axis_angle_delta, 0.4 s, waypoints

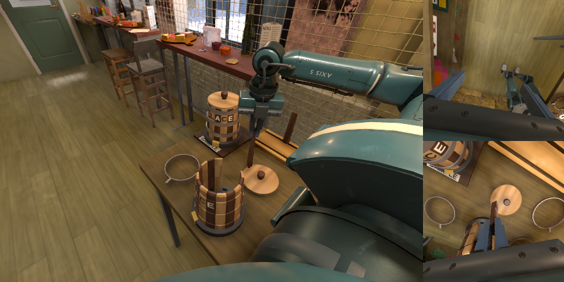R 325 -449 1073, 1 0 -100, -76 -65 -1, 7. L 372 412 1297, 0 0 -100, 0 -100 0, 110. Base. Head -43 41. Camera 91 -57 1421, 55 -51 -66, -68 -73 0

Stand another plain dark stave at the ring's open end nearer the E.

right position: -2.8 8.0 -1.3; rotation: 0.00 0.01 1.00 29.5; gripper: 0.0
left position: 0.0 0.0 0.0
base: 0.0 0.0 0.0
head: 0.1 0.0
